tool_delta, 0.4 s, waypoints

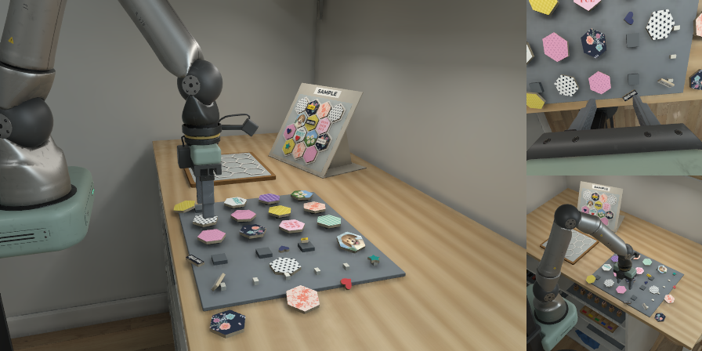R -109 305 738, -1 100 0, 28 0 -96, 62. Camera 1230, 0 32 95, 100 0 0

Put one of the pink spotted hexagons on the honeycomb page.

R515467557500500500500
